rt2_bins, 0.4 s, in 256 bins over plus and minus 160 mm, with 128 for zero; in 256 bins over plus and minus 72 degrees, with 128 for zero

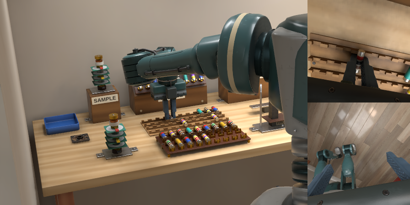R 306 -295 289, 0 0 -100, 0 -100 0, 110. L 384 603 20, 1 -1 -100, 71 -71 1, 11. Base. Camera -1017 -179 648, 81 48 -34, 49 -87 -7

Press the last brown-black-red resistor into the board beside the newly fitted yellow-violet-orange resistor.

0 128 128 128 128 128 128 0 128 128 135 128 128 128 255 128 128 128
